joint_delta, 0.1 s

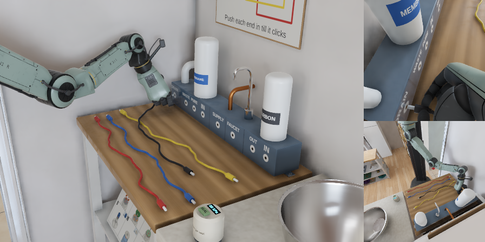R joints -51 46 60 -17 -88 133, 615 570 893, 27 65 -71, 34 -76 -56, 2, tips 21 39 129, 25 65 132, 8 55 75, -14 52 67. Torso joints 594. Base. Camera 568 -889 1465, 6 91 -41, 100 -7 0

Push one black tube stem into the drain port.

R501505491500505501498t501510495i502490494m500500500r500500500 B500500500
